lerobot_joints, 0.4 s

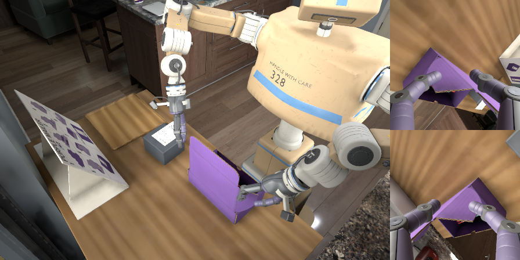R joints 110 31 -102 92 -55 15 -65, 495 -119 187, 25 45 -86, -66 -57 -49, 40, tips 0 -29 146, 0 27 146. L joints 111 39 -103 96 -56 15 -67, 491 168 187, 26 -45 -86, 68 -55 49, 40, tips 0 29 146, 0 -27 146. Torso joints 553. Base. Camera 851 359 830, -46 -54 -71, -76 65 1
{"right_j1.pos": 110.1, "right_j2.pos": 31.0, "right_j3.pos": -102.1, "right_j4.pos": 92.5, "right_j5.pos": -55.2, "right_j6.pos": 14.6, "right_j7.pos": -65.0, "right_grip.pos": 31, "right_thumb_x.pos": 0.0, "right_thumb_y.pos": -28.8, "right_thumb_z.pos": 145.9, "right_index_x.pos": 0.0, "right_index_y.pos": 27.5, "right_index_z.pos": 146.1, "left_j1.pos": 111.1, "left_j2.pos": 38.8, "left_j3.pos": -103.3, "left_j4.pos": 96.0, "left_j5.pos": -55.8, "left_j6.pos": 15.3, "left_j7.pos": -67.2, "left_grip.pos": 31, "left_thumb_x.pos": 0.0, "left_thumb_y.pos": 29.1, "left_thumb_z.pos": 145.8, "left_index_x.pos": 0.0, "left_index_y.pos": -27.2, "left_index_z.pos": 146.1, "t1.pos": 553.2, "forward.pos": 0.0, "left.pos": 0.0, "turn_left.pos": 0.0}

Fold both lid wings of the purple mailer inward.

{"right_j1.pos": 106.6, "right_j2.pos": 27.2, "right_j3.pos": -97.6, "right_j4.pos": 93.4, "right_j5.pos": -57.3, "right_j6.pos": 9.7, "right_j7.pos": -42.9, "right_grip.pos": 32, "right_thumb_x.pos": 0.0, "right_thumb_y.pos": -29.1, "right_thumb_z.pos": 146.1, "right_index_x.pos": 0.0, "right_index_y.pos": 27.8, "right_index_z.pos": 146.1, "left_j1.pos": 109.1, "left_j2.pos": 34.9, "left_j3.pos": -101.1, "left_j4.pos": 98.5, "left_j5.pos": -55.7, "left_j6.pos": 10.9, "left_j7.pos": -43.7, "left_grip.pos": 32, "left_thumb_x.pos": 0.0, "left_thumb_y.pos": 28.6, "left_thumb_z.pos": 146.4, "left_index_x.pos": 0.0, "left_index_y.pos": -27.4, "left_index_z.pos": 145.9, "t1.pos": 552.0, "forward.pos": 0.2, "left.pos": 0.0, "turn_left.pos": 0.0}
